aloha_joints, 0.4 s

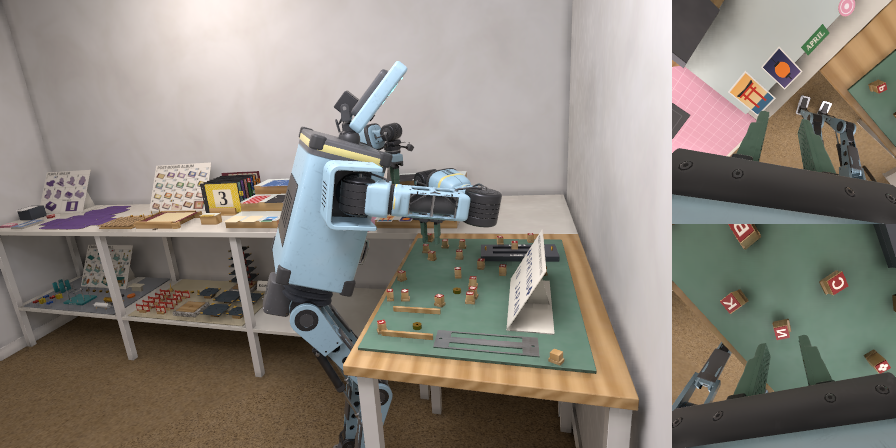R joints 101 20 -87 122 -99 95 62, 333 -30 85, 0 0 -100, 65 -76 0, 36. L joints 116 83 -76 130 -78 103 -131, 340 376 212, 0 0 -100, 2 -100 0, 36. Torso joints 446. Base. Camera -193 -1473 633, 13 95 -29, 98 -17 -11
[2.018, 1.451, -1.325, 2.266, -1.361, 1.798, -2.285, 0.33, 1.756, 0.343, -1.516, 2.137, -1.734, 1.661, 1.080, 0.33, 0.446, 0.000, 0.000, 0.000]

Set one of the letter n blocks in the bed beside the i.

[2.018, 1.451, -1.325, 2.266, -1.361, 1.798, -2.285, 0.33, 1.694, 0.341, -1.577, 2.112, -1.827, 1.617, 1.074, 0.33, 0.446, 0.000, 0.000, 0.000]
